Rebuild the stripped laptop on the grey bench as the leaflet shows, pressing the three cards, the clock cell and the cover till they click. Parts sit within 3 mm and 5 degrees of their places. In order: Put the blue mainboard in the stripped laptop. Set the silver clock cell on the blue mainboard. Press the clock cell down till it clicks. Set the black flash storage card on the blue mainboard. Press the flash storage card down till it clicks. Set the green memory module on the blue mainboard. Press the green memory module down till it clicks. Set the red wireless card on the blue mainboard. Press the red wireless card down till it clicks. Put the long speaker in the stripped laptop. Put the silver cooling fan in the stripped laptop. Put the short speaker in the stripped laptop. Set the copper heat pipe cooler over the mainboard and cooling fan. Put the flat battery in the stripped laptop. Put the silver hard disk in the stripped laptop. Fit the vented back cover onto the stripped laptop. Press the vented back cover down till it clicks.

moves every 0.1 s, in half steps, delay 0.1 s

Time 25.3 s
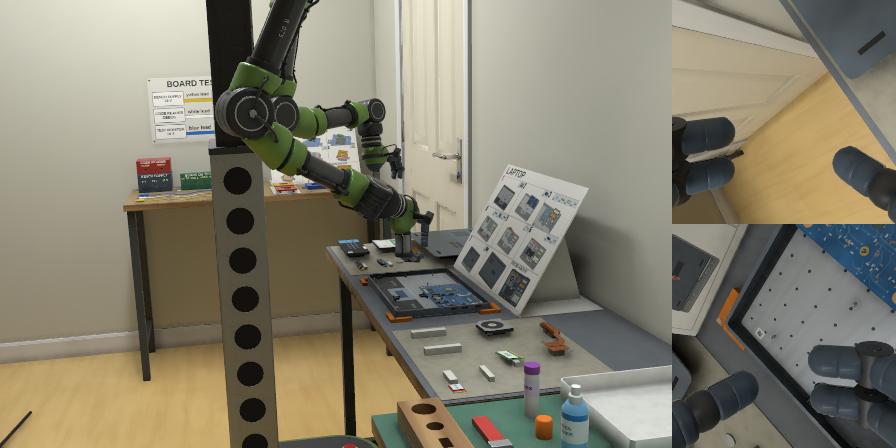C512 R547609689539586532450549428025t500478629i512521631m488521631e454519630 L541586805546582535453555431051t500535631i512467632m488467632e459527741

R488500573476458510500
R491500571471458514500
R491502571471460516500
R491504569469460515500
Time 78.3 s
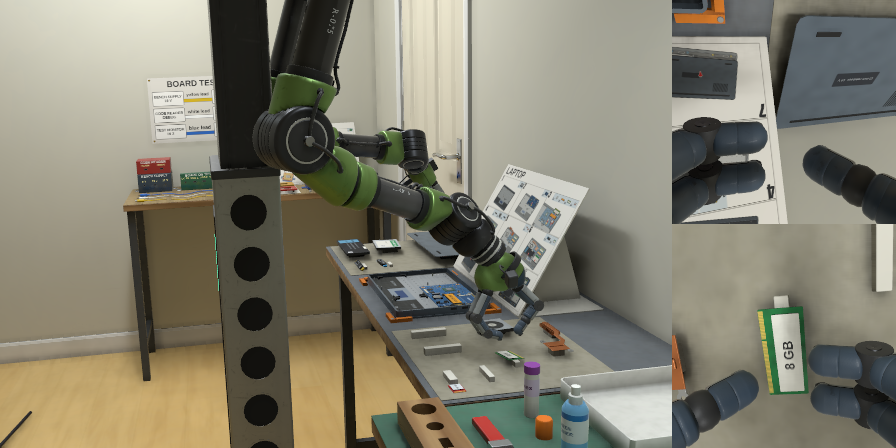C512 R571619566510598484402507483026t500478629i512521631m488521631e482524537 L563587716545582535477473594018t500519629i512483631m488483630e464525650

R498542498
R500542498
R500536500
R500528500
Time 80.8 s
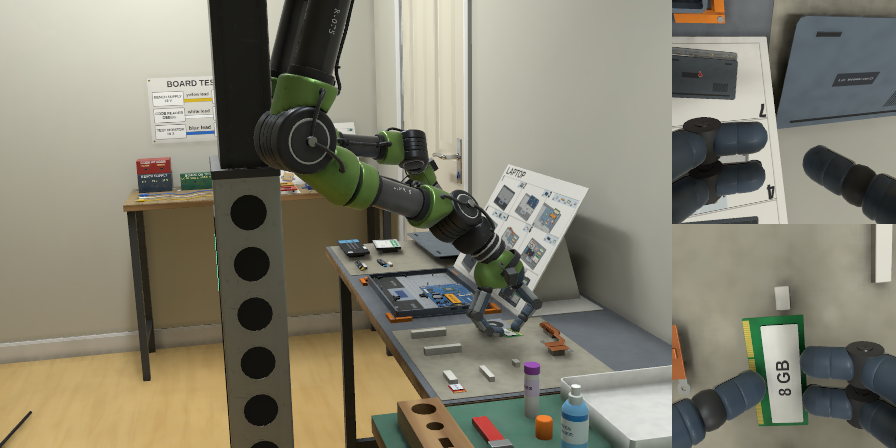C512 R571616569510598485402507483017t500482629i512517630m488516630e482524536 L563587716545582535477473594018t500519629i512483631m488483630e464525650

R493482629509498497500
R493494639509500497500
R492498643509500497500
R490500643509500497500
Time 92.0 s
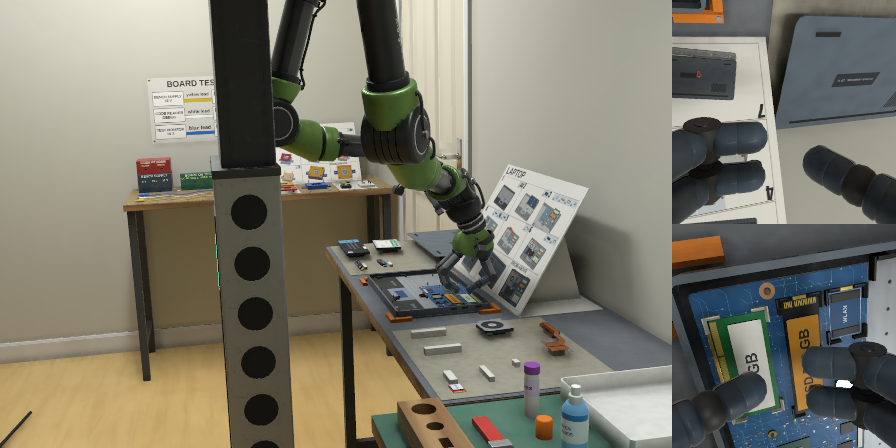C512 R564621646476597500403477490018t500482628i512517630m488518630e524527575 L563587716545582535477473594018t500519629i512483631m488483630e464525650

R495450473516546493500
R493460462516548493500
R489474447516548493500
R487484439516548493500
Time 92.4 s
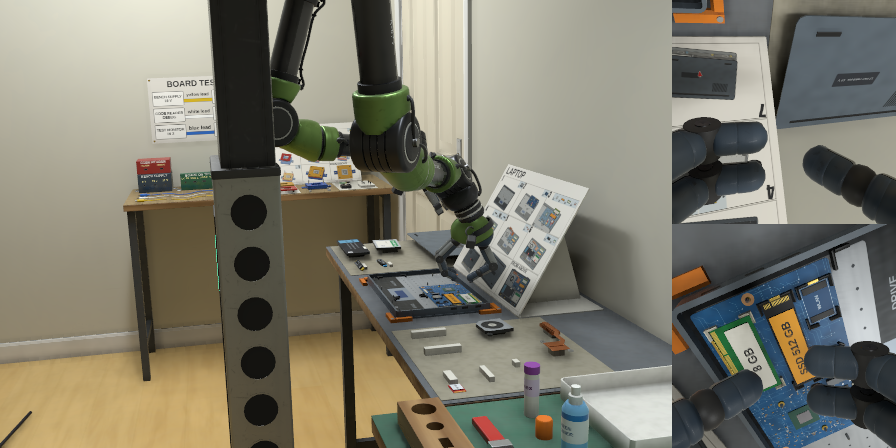C512 R563614642482597513403480513021t500480630i512519631m488519630e519530565 L563587716545582535477473594018t500519629i512483631m488483630e464525650

R486490430516548493500
R487492428516548493500
R485492426516548493500
R485494428516548493500
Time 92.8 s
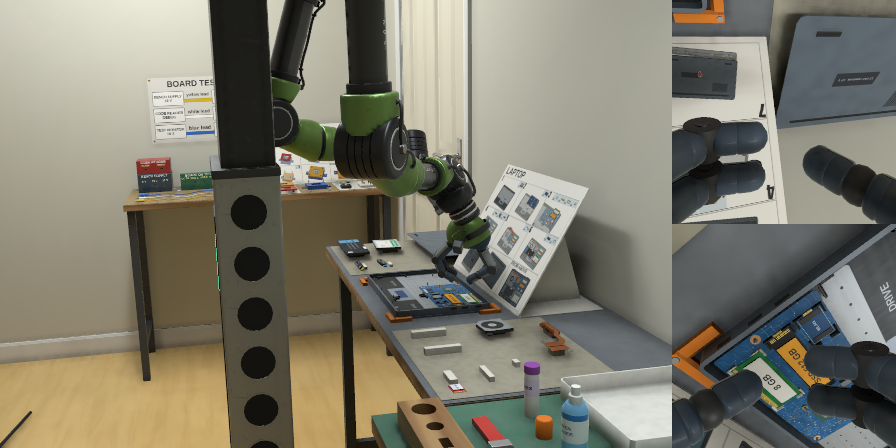C512 R562612632491596525408482536021t500480630i512519631m488519630e512531553 L563587716545582535477473594018t500519629i512483631m488483630e464525650

R485494428516548493500
R487494428516548491500
R487494428516548491500
R485496428516548493500
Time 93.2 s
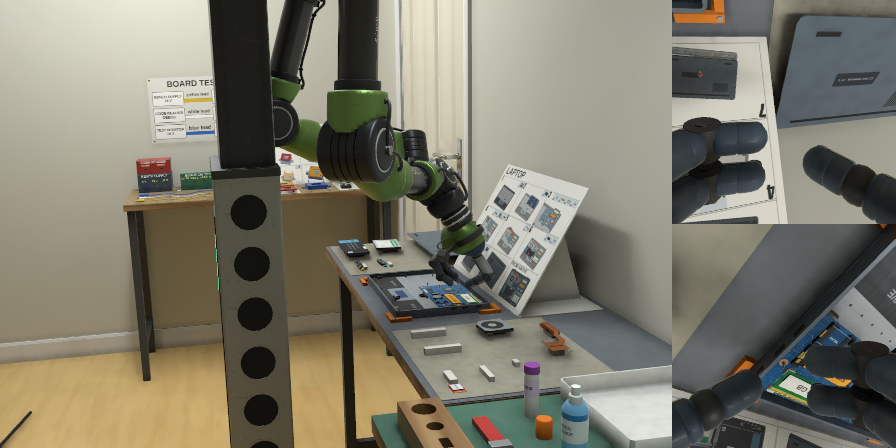C512 R560611621503594534420481557021t500480630i512519631m488519630e506530541 L563587716545582535477473594018t500519629i512483631m488483630e464525650

R485496428516548493500
R484496430516548493500
R486496430516548493500
R486496430516548493500
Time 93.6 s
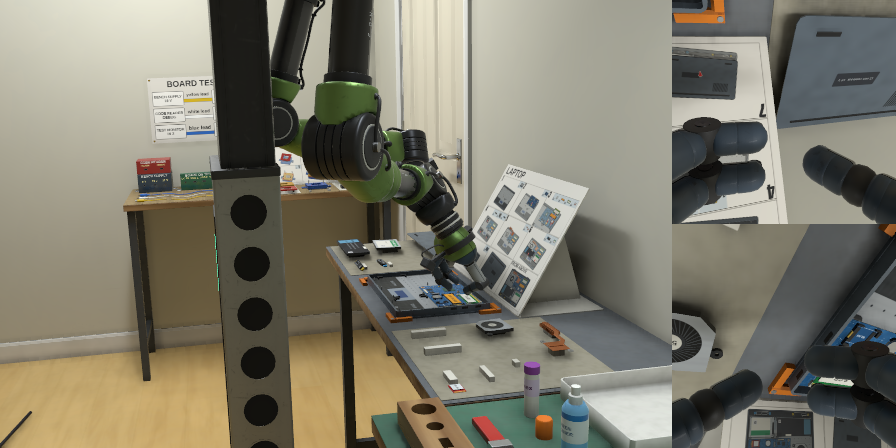C512 R557610610516590540436479574021t500480630i512519631m488519630e500527530 L563587716545582535477473594018t500519629i512483631m488483630e464525650

R486496430516548493500
R484498430516548493500
R484500430516548491500
R485500434514546492500
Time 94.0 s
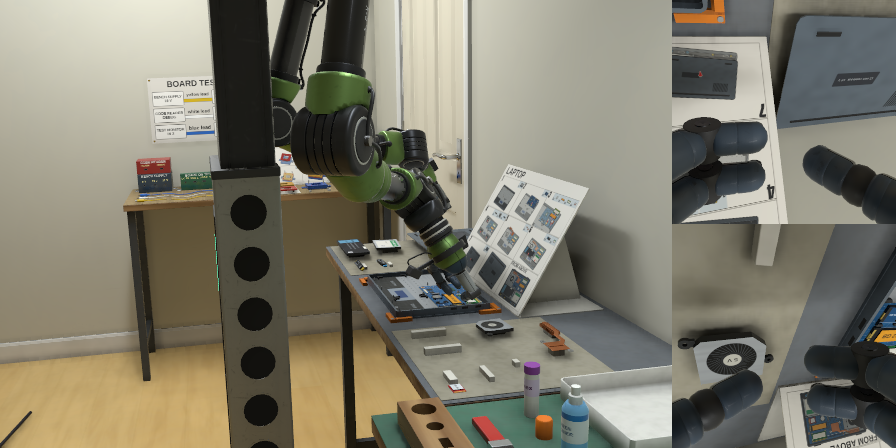C512 R556609599531586541457474586021t500480630i512519631m488519630e497524521 L563587716545582535477473594018t500519629i512483631m488483630e464525650

R490500452511534494500
R495500473
hold
hold
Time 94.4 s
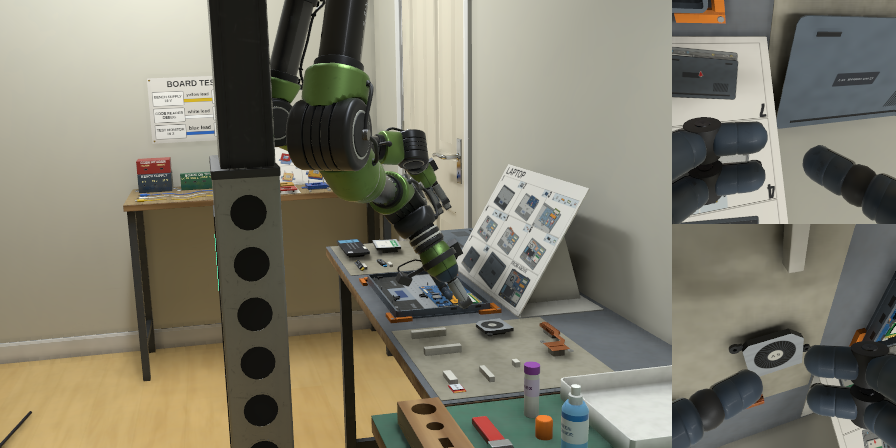C512 R554609592541582540472470591021t500480630i512519631m488519630e496521515 L563587716545582535477473594018t500519629i512483631m488483630e464525650

hold
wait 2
R495500481499514504500
R493500460501528508500
R490500443499540514500
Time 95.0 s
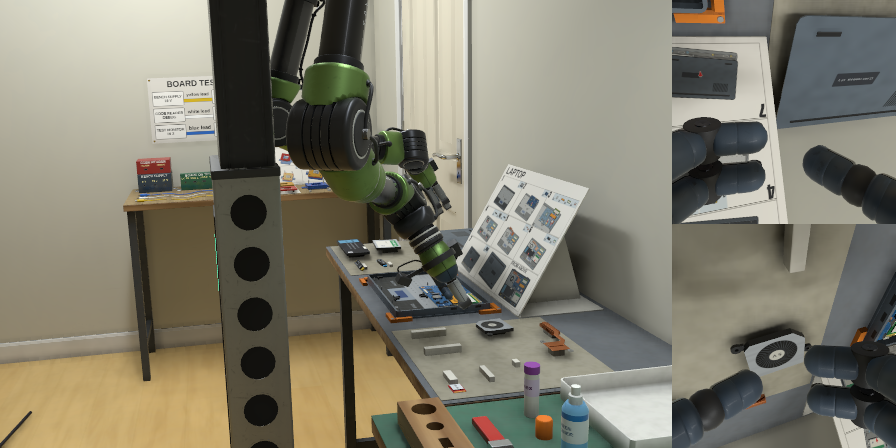C512 R554609591541582539473470591021t500480630i512519631m488519630e496521515 L563587716545582535477473594018t500519629i512483631m488483630e464525650

R489500437501544518500
R489500437498546522500
R489500439498546522500
R489502439498546522500
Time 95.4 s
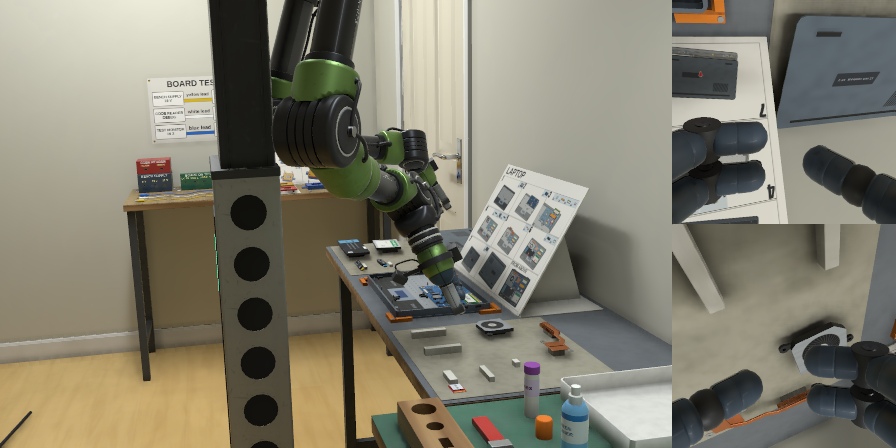C512 R553610582541586530496468595021t500480630i512519631m488519630e490520514 L563587716545582535477473594018t500519629i512483631m488483630e464525650

R489502437498546522500
R491502437498546522500
R491502437498546522500
R491504437498546522500
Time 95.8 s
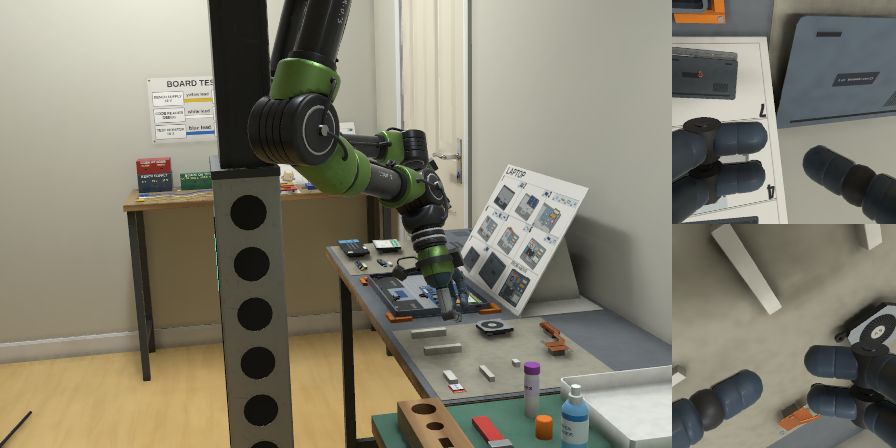C512 R551610572537591520524470592021t500480630i512519631m488519630e482519519 L563587716545582535477473594018t500519629i512483631m488483630e464525650

R491506437498546522500
R491506437498546522500
R489506435498546524500
R489506435498546524500
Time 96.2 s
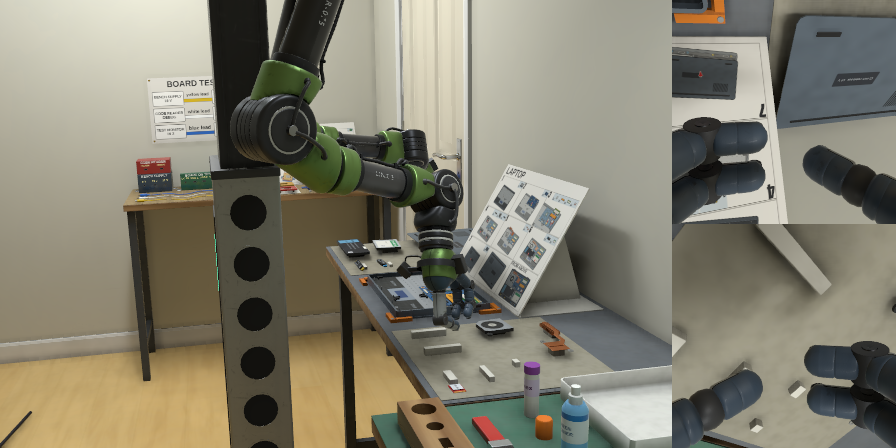C512 R549611562530595511549475583021t500480630i512519631m488519630e474519529 L563587716545582535477473594018t500519629i512483631m488483630e464525650

R491506435498546524500
R491504435498546522500
R491506435498546522500
R491506435498546522500
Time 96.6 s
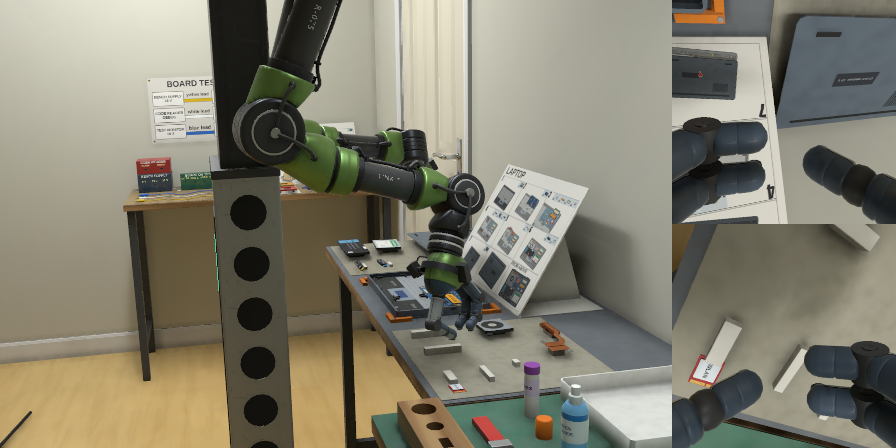C512 R547612552519598504571483569021t500480630i512519631m488519630e472521543 L563587716545582535477473594018t500519629i512483631m488483630e464525650

R493508438496546522500
R492512442496546524500
R493518448496546524500
R495526459498546524500
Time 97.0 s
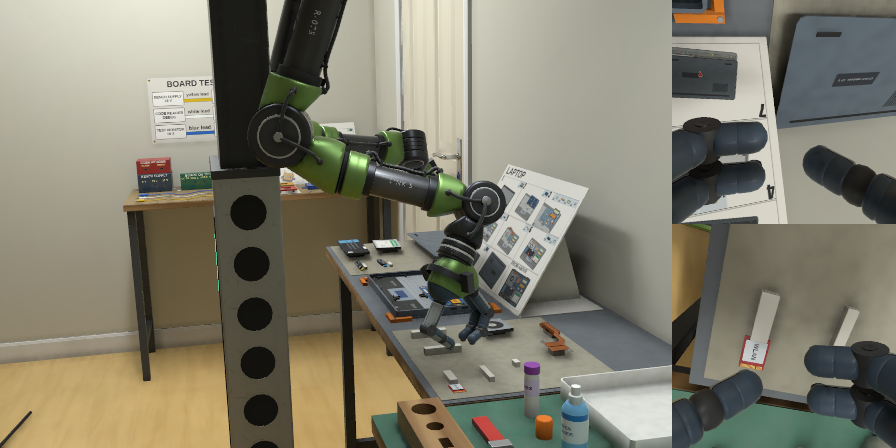C512 R546613542508600500587493549021t500480630i512519631m488519630e477524555 L563587716545582535477473594018t500519629i512483631m488483630e464525650

R497534469498544522500
R499536482499538518500
R499532492498528514500
R500520498499518508500
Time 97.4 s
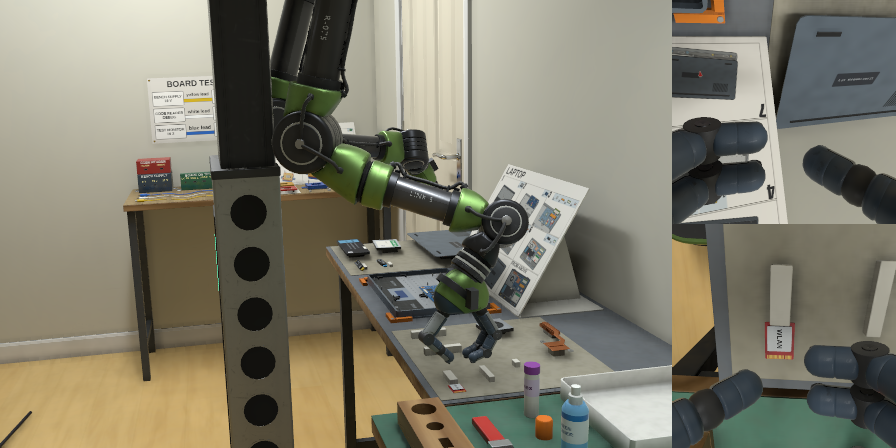C512 R545618536496600499596504527021t500480630i512519631m488519630e488527558 L563587716545582535477473594018t500519629i512483631m488483630e464525650

hold
R498504500500504502500
hold
hold
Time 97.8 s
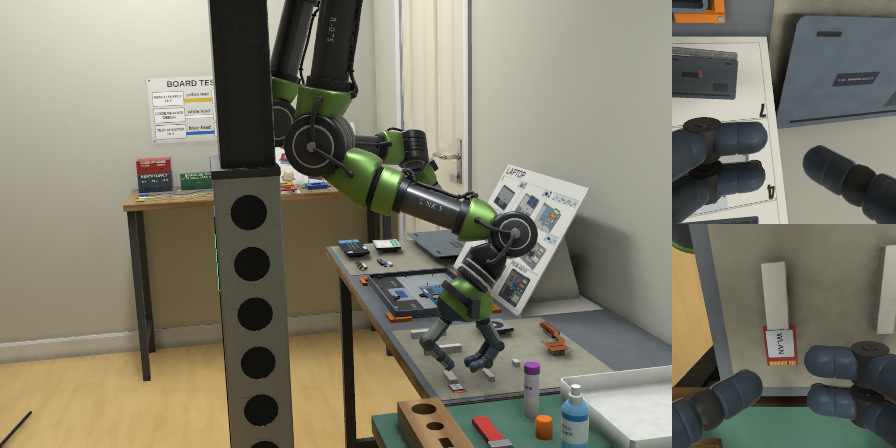C512 R545621536492600499598508519021t500480630i512519631m488519630e491528558 L563587716545582535477473594018t500519629i512483631m488483630e464525650

hold
R500514502
R499528506
R497538506
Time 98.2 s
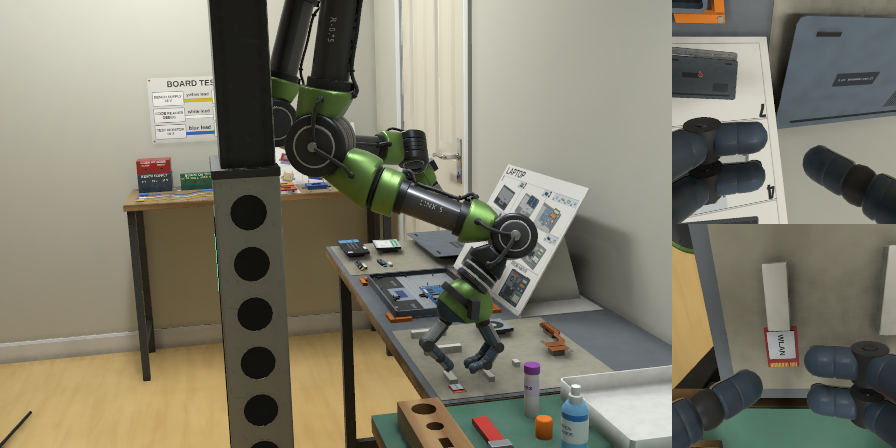C512 R545622536492600499598508519021t500480630i512519631m488519630e492528558 L563587716545582535477473594018t500519629i512483631m488483630e464525650

R497540504
R498534502
R500526500
R500516500
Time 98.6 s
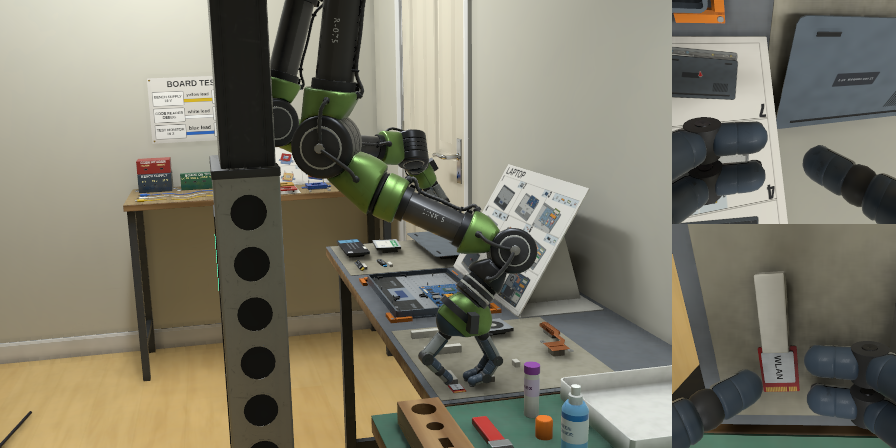C512 R545628537492600499598509519021t500480630i512519631m488519630e494529557 L563587716545582535477473594018t500519629i512483631m488483630e464525650

hold
hold
hold
Rt500504500i500496500m500496500
R498502500t500505500i500495500m500495500
